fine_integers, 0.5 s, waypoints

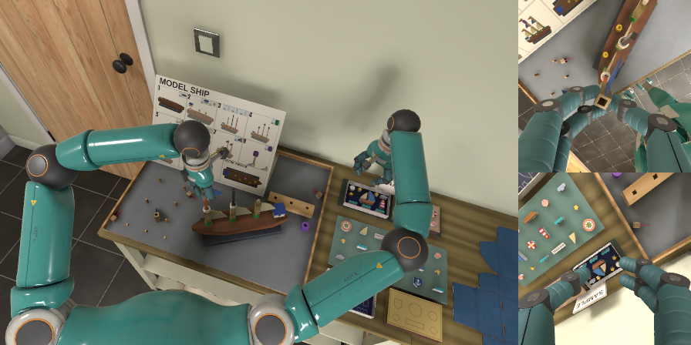R 499 -549 1046, 1 1 -100, 78 62 1, 34, tips 0 -26 145, 12 25 146, -12 25 146. L 404 -64 1099, 7 -2 -100, -82 -57 -4, 3, tips 0 12 145, 12 -13 147, -12 -4 146. Base. Camera -24 -143 1839, 55 -8 -83, -2 -100 8
49909,-54853,104619,13617,28220,157,3405,0,-2600,14548,1151,2509,14649,-1152,2522,14643,40408,-6398,109880,-27714,14525,-1081,348,0,1200,14504,1151,-1294,14697,-1152,-422,14573,0,0,0

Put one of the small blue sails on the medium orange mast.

49906,-54823,104639,13616,28221,159,3369,0,-2582,14545,1152,2453,14661,-1151,2531,14637,40421,-6397,109002,-27713,14520,-1124,0,0,401,14104,1152,92,14108,-1151,-324,14480,-4,-13,-1
